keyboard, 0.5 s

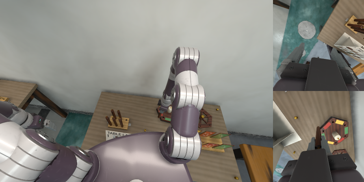R 194 811 377, -1 100 1, 36 0 93, 21. L -480 615 172, 1 100 -1, 98 -1 21, 94. Base. Camera 1021, 0 83 56, 100 0 0

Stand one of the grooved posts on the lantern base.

R> d131 r6 w19 q3 x21
